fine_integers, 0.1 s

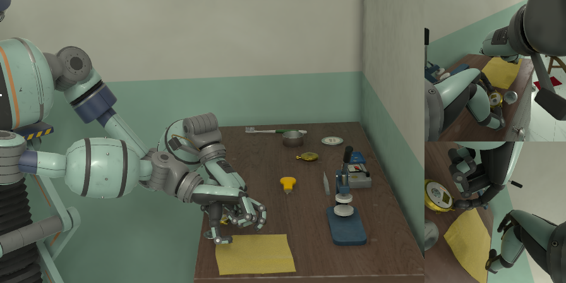R 708 219 43, 65 -12 -75, 54 78 33, 29, tips 16 17 107, 16 78 108, 6 43 74, -10 40 66. L 580 271 16, 3 -25 -97, -99 -12 -1, 27, tips 17 -19 107, 16 -76 108, 6 -45 64, -10 -42 56. Camera 1538 -554 680, -71 61 -35, 66 75 -6
70848,21919,4289,8529,22755,1537,2868,1635,1687,10702,1622,7771,10777,617,4338,7409,-985,4018,6596,57982,27081,1629,22133,-19687,2894,2660,1713,-1859,10689,1609,-7587,10793,625,-4450,6372,-976,-4238,5584

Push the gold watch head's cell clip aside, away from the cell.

70790,21901,4361,8526,22748,1540,2908,1637,1679,10704,1625,7764,10779,619,4359,7398,-987,4021,6550,57547,26020,4080,21726,-20022,4751,1127,1713,-2648,10467,1716,-6695,10546,623,-4452,6362,-974,-4241,5575
